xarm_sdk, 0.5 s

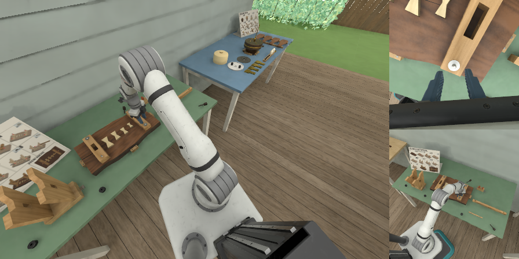R 633 165 128, 1 0 -100, 79 -61 1, 37. Base. Camera -11 117 777, 52 -27 -81, -46 -89 0
arm.set_servo_cartesian([633.4, 164.6, 128.2, 179.5, -0.3, 52.2])
arm.set_gripper_position(284)
base.move(0.0, 0.0, 0.0)

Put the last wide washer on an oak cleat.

arm.set_servo_cartesian([632.3, 164.9, 247.4, 179.6, -0.2, 52.2])
base.move(0.2, 0.0, 0.0)
